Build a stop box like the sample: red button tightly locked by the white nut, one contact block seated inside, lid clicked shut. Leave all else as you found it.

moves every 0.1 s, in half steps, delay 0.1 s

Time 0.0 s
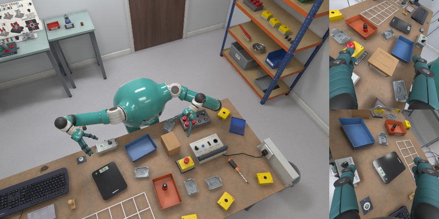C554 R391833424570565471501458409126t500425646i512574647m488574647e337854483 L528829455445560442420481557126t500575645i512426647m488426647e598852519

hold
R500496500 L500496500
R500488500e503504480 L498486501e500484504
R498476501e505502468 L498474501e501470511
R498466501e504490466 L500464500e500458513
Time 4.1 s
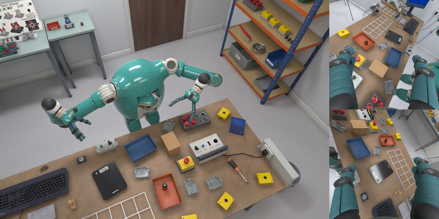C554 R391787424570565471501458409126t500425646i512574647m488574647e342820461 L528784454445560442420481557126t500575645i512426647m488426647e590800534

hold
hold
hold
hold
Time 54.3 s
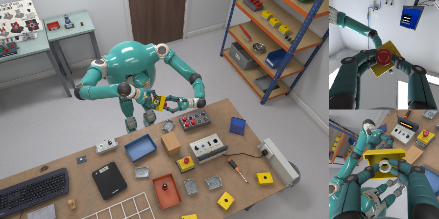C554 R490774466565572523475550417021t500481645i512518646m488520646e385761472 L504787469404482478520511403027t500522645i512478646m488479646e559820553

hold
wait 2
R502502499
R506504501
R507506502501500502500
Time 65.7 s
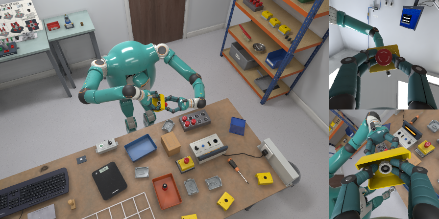C554 R495780469565573524501530405028t500478645i512522646m488523646e389767470 L505787469404482478520511403026t500522645i512478646m488479646e559820554

R500504500432426476500m500501500e505514496
R500504500430426477500
R503504500429424475500
R503504500432424476500
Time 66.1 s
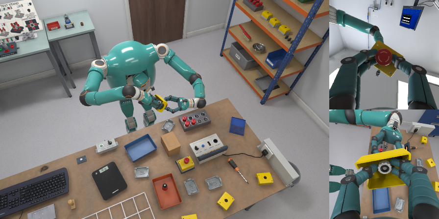C554 R495780469565573523554477419028t500477645i512521646m488522646e390771469 L505787470404482478520511403026t500522645i512478646m488479646e559820554

R502504499436430478500
R501504502460456487500i500501501m500503501
R501502502t500501500
R501502502499498498500
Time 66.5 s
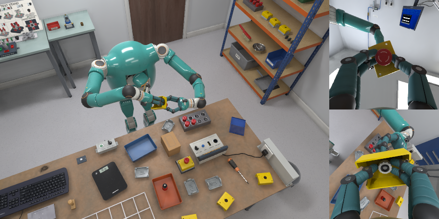C554 R495780468565573523574446460028t500477645i512522646m488522646e392774468 L505787470404482478520511403026t500522645i512478646m488479646e559820554

hold
Rm500503501
R503502500501500502500t500502501i500497500m500499501
Rt500503501i500496500m500497501
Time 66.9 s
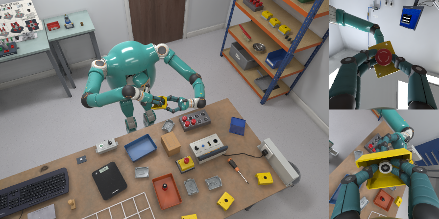C554 R495780468565572523574446461028t500478645i512522646m488522646e392775468 L505787470404482478520511403026t500522645i512478646m488479646e559820554

Rt500503501i500496500
R502504503t500499500i500495500m500496501
Ri500499500m500496500
Rt500500499m500495500
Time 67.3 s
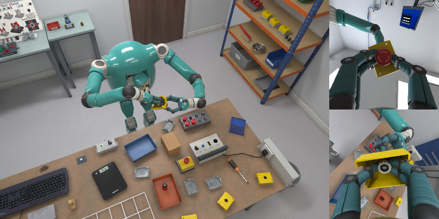C554 R495780468565572523574446461025t500478646i512519647m488519647e392775468 L505787470404482478520511403026t500522645i512478646m488479646e559820554

Rt500509497i500495498m500496498
Rt500525490i500483494m500485494
Rt500536481i500473488m500474488
Rt500538478i500470486m500471486
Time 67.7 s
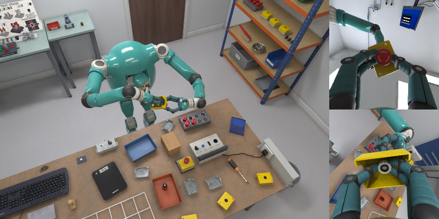C554 R495780469565572523574446461020t500481645i512518646m488518646e392775468 L505787470404482478520511403026t500522645i512478646m488479646e559820554

Rt500536478i500470485
Ri500469485m500470485
Rt500535479
hold
Li500511497m500511496
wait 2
Lt500493498i500506499m500506499
Lt500501500i500501500m500500501
Lt500502500i500499500m500499500
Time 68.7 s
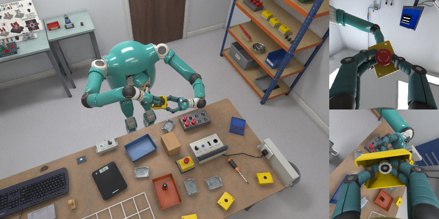C554 R495780469565572523574446461019t500482644i512518646m488518646e392775468 L505787470404482478520511403027t500522645i512477646m488478646e559820554

L497498500501500502500t500503500i500497500m500497500
R500500500 L499500498509500516500t500503500i500496500m500496500
L500504500521504532500t500508500i500492500m500492500
L498506501549514546500t500510500i500491500m500490500
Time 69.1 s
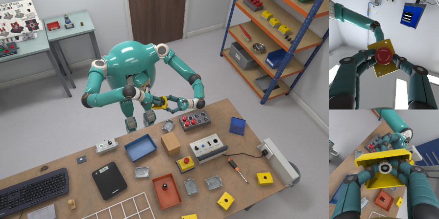C554 R495781469565573524575446461019t500482644i512518646m488518646e392775468 L504787469406475478518517403034t500526645i512474647m488475647e559822554

L496504501574524552500
L497506500583534555500
L497506500582542556500
L496504501579548556500m500499500
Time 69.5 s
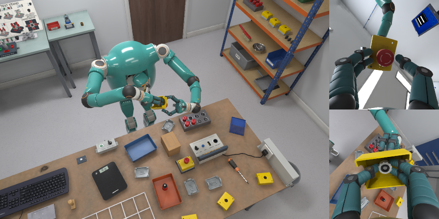C554 R495781469565573524575446460019t500482644i512518646m488518646e392775468 L504787469416452476484566427051t500535645i512466647m488467647e557829556

L496502501575554557500
L496504501570558558500
L496502501567562553500
L497502500567566543500
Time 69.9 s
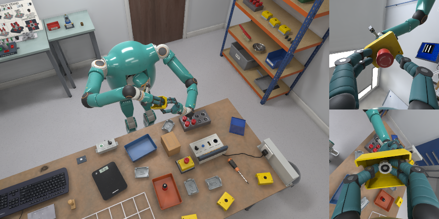C554 R495781469565573524575446460019t500482644i512518646m488518646e392775468 L504788470431432476433573486052t500535645i512466647m488466647e553835557

L498502501568570531500
L501500502568574524500
L501498502566574525500
L500500500568574524500
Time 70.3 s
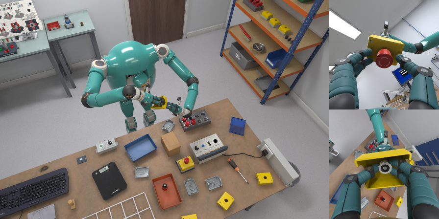C554 R495781469565573523575446460019t500482644i512518646m488518646e392775468 L504788470435428476430545556052t500535645i512466647m488466647e556832557

L500500500567574523500
L500500500565574524500
L500500500562568523500
L500500500541542515500
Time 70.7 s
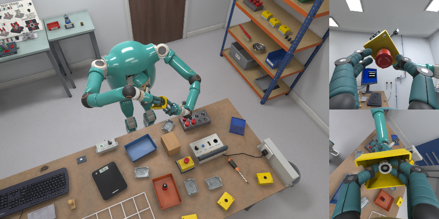C554 R495781469565573524575446460019t500482644i512518646m488518646e392775468 L504788470435428476470495595052t500535645i512466647m488466647e559824556

hold
L500500500
Rt500534480
Lt500496500i500504500m500504500
Lt500488500i500512500m500512500
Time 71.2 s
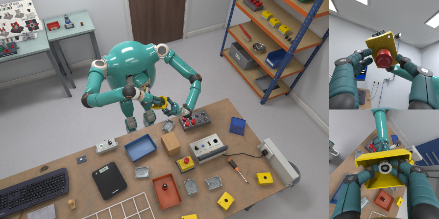C554 R495781469565573524575446460019t500482644i512518646m488518646e392775468 L504787470435428475482483597052t500535645i512466647m488466647e560822556

Li500512500m500512500
Lt500488500i500512500m500512500
Lt500496499i500503499m500503499
Lt500485494i500511496m500511496
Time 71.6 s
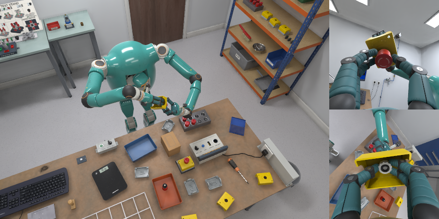C554 R495781469565573523574446460019t500482644i512518646m488518646e392775468 L504787470435428475482483597028t500523646i512478647m488478647e560822556

Lt500472486i500520491m500521491
Lt500463479i500528488m500529487
Lt500465480m500529487
Lt500465480i500528488m500530487
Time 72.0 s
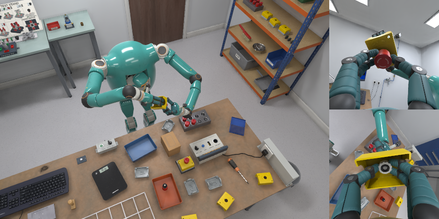C554 R495781469565573523574446460019t500482644i512518646m488518646e392775468 L503787470435428476482483597023t500520644i512481645m488479646e560822556

Lt500467482i500526489m500528488
Lt500472487i500521492m500524491
Lt500473487i500520492m500523491
R500498500504504502500 L500502500496496498500t500468483i500525489m500527488
R500498500527528510500 L500500500472470489500t500471486i500522491m500524490
R500498500550554517500 L500500500446442481500t500468483i500525489m500527488
R500500500561568522500 L500502500435428476500t500469484i500524490m500527489
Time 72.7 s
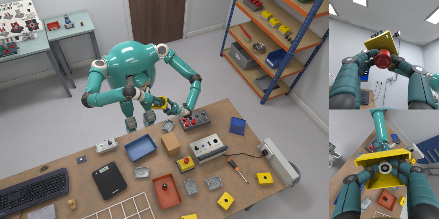C554 R495781469565573524572452450019t500482644i512518646m488518646e392774468 L504787470435428476473492596023t500520644i512481645m488479646e560823556

R500498503564570522500 L500502500432426476500t500474488i500520492m500522491
R500498503566570521500e491478504 L500500500432426476500t500472486i500522491m500524490
R500498500564568522500 L500500500432426476500t500473487i500520492m500523491
R500498500565568524500 L499500498431426474500t500470485i500523491m500525490
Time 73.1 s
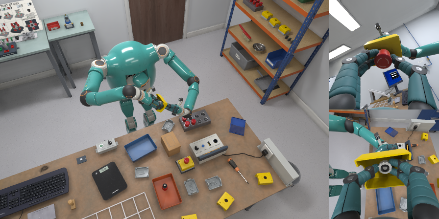C554 R495781469565572523537496407019t500482644i512518646m488518646e390771469 L503788470435428475431542559023t500520644i512481645m488479646e556831557

R500500500565570524500 L500502497431426474500t500467482i500526489m500528488
R501498502565570524500t500534481m500469484 L502498499432426476500t500471486i500522491m500524490
R501500502565570524500 L502498499432426476500t500475489i500519493m500521492
R500500500564568522500 L502498499432426476500t500472486i500522491m500524490
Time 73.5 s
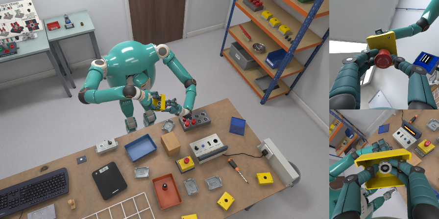C554 R496780469565573523484543411019t500482644i512518646m488518646e389767470 L503788469435428476428569489023t500520644i512481645m488479646e551837557

R500502500564568522500e492478506 L502498499432426476500t500468483i500525489m500527488
R500502500565568524500 L502498499432426476500i500524490m500526489
R500502500565570524500 L502496499431426474500i500525489
R500500500565570524500 L502494499432426476500t500465480i500527487m500530486
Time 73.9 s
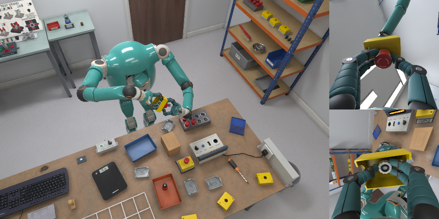C554 R496781469565572524439568460019t500482644i512518646m488518646e388762471 L503788469435428476466556425023t500520644i512481645m488479646e545844557

R500502500565570524500 L502496499432424476500
R499504498565570524500 L500498500432424476500i500527488
R500502500563568525500 L501496502432426476500
R500502500563570525500e497472512 L500496500432426476500
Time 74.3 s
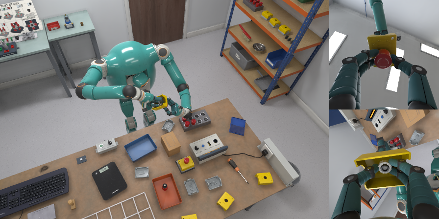C554 R496780468565572524425559529019t500482644i512518646m488517646e387758472 L504788469435428476524511403023t500520644i512481645m488480646e538849555

R499502498565570524500 L500496500432426476500
R497502500565570524500 L500496500432424476500
R499504498565570524500 L500498500432424476500
R500502500564570522500 L501496502431424477500
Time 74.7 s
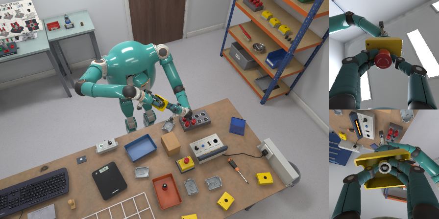C554 R496781468565572524448519583019t500481645i512517646m488517645e386754475 L504788469434429476567460437023t500520644i512481645m488479646e530852554

R501502502562570523500 L501498502430426477500
R500502500563570525500 L498498501432426476500
R500502500565570524500e504472515 L498496501432424476500
R500502500564570522500 L498498501430426477500
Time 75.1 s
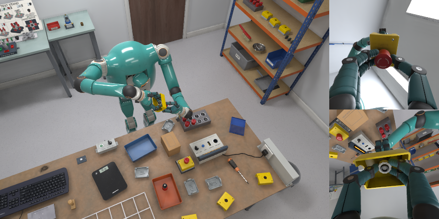C554 R495781468564573524499470595019t500481645i512517646m488517646e386749477 L504788469434429476572431507023t500520644i512481645m488480646e523854551

R501502502564570522500 L498498501430426477500
R501504502564570522500 L498498501430426477500
R501502502566570521500 L498498501430426477500
R501502502566570521500 L497498500430424477500
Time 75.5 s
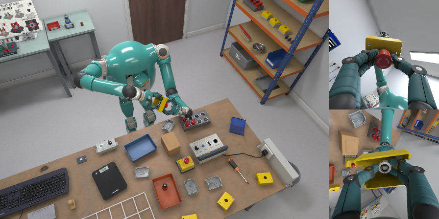C554 R495781468564573523550437559019t500481645i512517646m488517646e387743480 L504788470434429476536442573023t500520644i512481645m488480645e516854549

R501502502564570522500 L497498500430424477500
R502500503564570522500 L497498500432426476500
R502500503561564522500 L497498500436432478500
R502502503540540513500 L497498500459456485500
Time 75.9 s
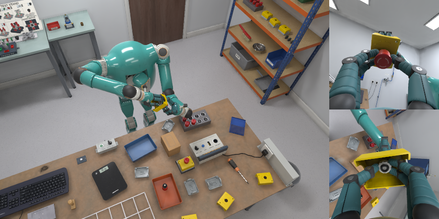C554 R495781468565573523575435492019t500481645i512517646m488517645e387738484 L504788470435428475479486597023t500520644i512481645m488480645e510854547

hold
hold
R501502502500500500500
R500500500
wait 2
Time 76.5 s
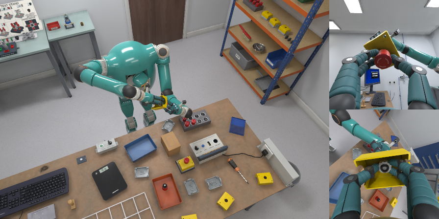C554 R495781468565572523575443468019t500481645i512517646m488517646e388737485 L504788470435428475461504592023t500520644i512481645m488480645e508854546

hold
R501502502t500530484i500474487m500474487
R502502503500498500500t500514495i500488496m500489496 L499498498500500500500
R502502503497496500500t500499500i500501500m500501500 L499498498501502502500
R502502503490490497500t500498500i500502500m500502500 L499498498508510504500
R501504502467464489500t500497500i500503500m500503500 L497498500531536512500
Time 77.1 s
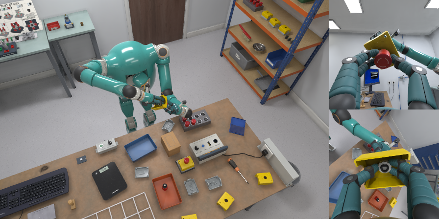C554 R495781469565572523576442471021t500480645i512518646m488518646e388737485 L504788470435428476462503593023t500520644i512481645m488480645e508854546

R500504500443438480500t500497500i500503500m500503500 L499498498557562520500
R502504499432426476500 L499498498571574525500
R502502499428422474500 L499496498572578526500
R502502499427422475500m500502500 L500496500569578526500
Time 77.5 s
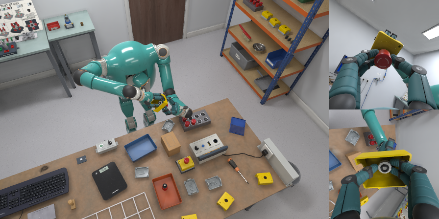C554 R495781468565573524566431530026t500478645i512521646m488521645e387741482 L504788470435429475508461592023t500520644i512481645m488480645e512854548

R503502498427422475500t500498500i500502500 L497498500569578526500
R503502498427420475500 L497498500572576526500
R503502498428420474500 L499498498572576526500
R503500500428422474500i500501501m500499500 L499498498571578525500
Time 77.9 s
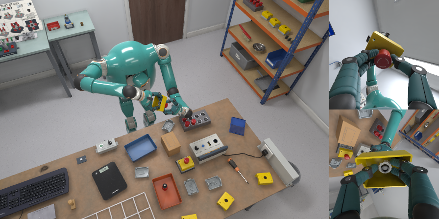C554 R495781468564573524519455587028t500477644i512522645m488522645e386747478 L504788469435428475560431541023t500520644i512481645m488480645e519854550

R503502500428422474500t500498501i500501501 L497498500569578526500
R503502500428422474500t500498501e504520489 L497498500569576526500
R503502500428424474500 L497500500571576525500
R503500500427424475500i500500501 L500498500571576525500
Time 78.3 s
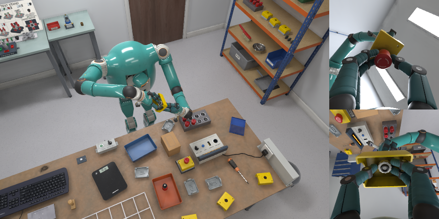C554 R496781468565572524459506591029t500476645i512522646m488521645e387752475 L504788469435428476575443466023t500520644i512481645m488480645e527853553

R503502500427422475500 L497498500570576527500
R501502502428422474500 L497498500570576527500e528488507
R501502502428422474500 L497498500571578525500
R501502502428422474500 L497498500569578526500
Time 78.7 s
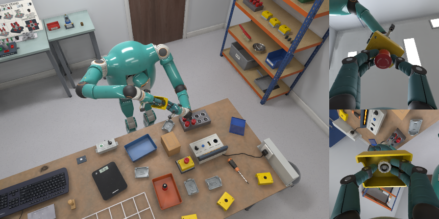C554 R496780468565572524425554539029t500476645i512522646m488521645e387757473 L504788469435428475544491411023t500520644i512481645m488480645e534851555

R501504502428424474500 L497500500569576526500
R501502502428422474500t500501500 L497500500571578525500t500466481i500528487
R500502503429422475500 L497498500571578525500
R501504502429424475500e505518494 L497500500571576525500
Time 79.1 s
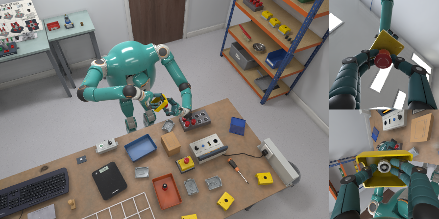C554 R496780469565572524437569463029t500476645i512522646m488521645e388763471 L504788469435428476486543411023t500520644i512481645m488480645e542846556

R501502502427422475500 L497500500569576526500
R500502503427422475500 L498498501569576526500
R500502503428422474500i500499499 L498498501571576525500
R500504500428422474500 L497498500571578525500
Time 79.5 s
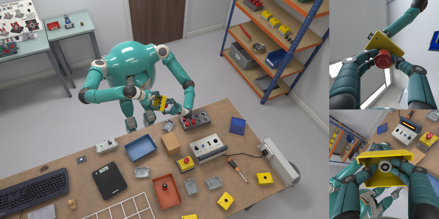C554 R496780469565572523487541410028t500477645i512523647m488521645e389767470 L504788469435428476437569465023t500520644i512481645m488480645e549840557

R500502500433428477500 L497498500565572524500
R501502502458454487500 L500498500541544515500
R501502502484482495500i500498500 L500498500514516505500
hold
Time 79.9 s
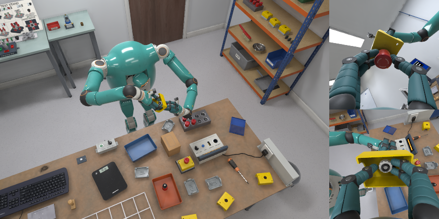C554 R496781469565573523530504405028t500477645i512522646m488521645e391771469 L504788470435428475424562520023t500520644i512481645m488480645e554835557

R500500500 L497498500
Rt500503500i500501501m500498501
Rt500504500i500502501
Rm500497501
Rt500504500m500501500
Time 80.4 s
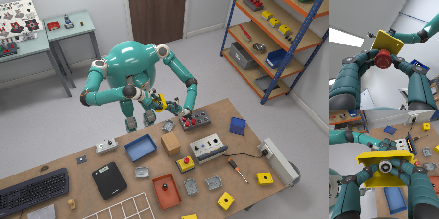C554 R495781469565573523530503405026t500478645i512522646m488521646e391771468 L504788470435428476424562521023t500520644i512481645m488480645e554834557

Rt500504500
Rt500499500m500499500
Rt500513495i500488497m500487496
Rt500526486i500477491m500475490
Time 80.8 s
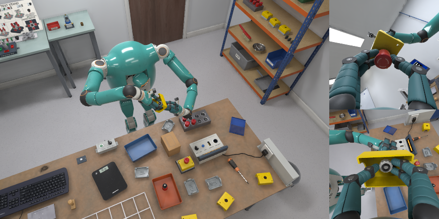C554 R495781469565573523530503405025t500481645i512524646m488522646e391771468 L504788469435428475424562521023t500520644i512481645m488480645e554834557

Rt500536477i500469486m500468485
Rt500535478i500472487m500470486 Lt500469484i500525489m500527488
Ri500472488 Lt500474488i500521491m500523491
Rm500470486 Lt500474489
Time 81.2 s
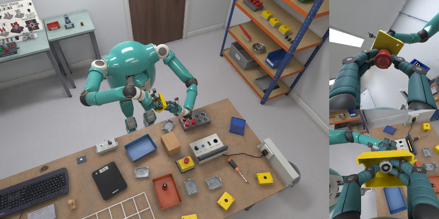C554 R495781469565573523530503405019t500484644i512520645m488519646e391771468 L504788470435428476424562520023t500520644i512481645m488480645e554834557

Lt500471486i500524490m500526489
Lt500467483i500527488m500528488
Lt500465481i500528487m500530487
R501500502506504501500 L499500498496496498500t500467482i500526488m500528487
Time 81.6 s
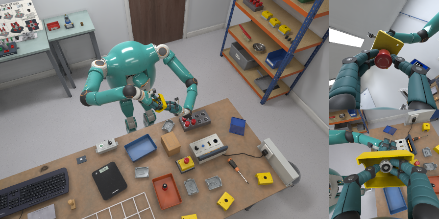C554 R495781469565573523530503405019t500484644i512520645m488519646e391771468 L504788470435428476424562520023t500521644i512481645m488480645e554834557

R501500502529530509500 L499498498473470490500t500472487i500522491m500524490
R503500500553556518500e494480505 L499498498447442479500
R503500500564568522500 L499498498435428476500t500469484i500525489m500527488
R503500500565570524500 L499498498432428476500t500465481i500528487m500530487
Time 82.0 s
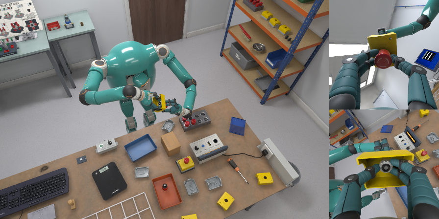C554 R496781469565572523501530404019t500484644i512520645m488519646e390769469 L504788469435429475431570482023t500521644i512481645m488480645e552837557

R502502499565570524500 L499498498432428476500t500469484i500525489m500527488
R502502499567572523500 L502496499432426476500t500466481i500528487m500530486
R502502499568572524500 L500496500432426476500t500470485i500524489m500526489
R500502500566570525500 L500496500433428477500t500475489i500519492m500521492
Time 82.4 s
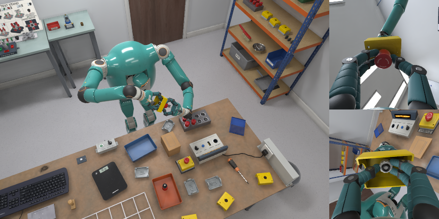C554 R496780469565572523450564442019t500484644i512520645m488519646e389765470 L504788469434429475471554421023t500521644i512481645m488480645e546843557

R500504500565572524500 L500496500433428477500
R500504500565572524500 L502496499433426477500
R499506498566572525500t500533480i500471487e494476509 L500496500432426476500
R500506497568572524500 L502494499432426476500t500472487i500522491m500524490
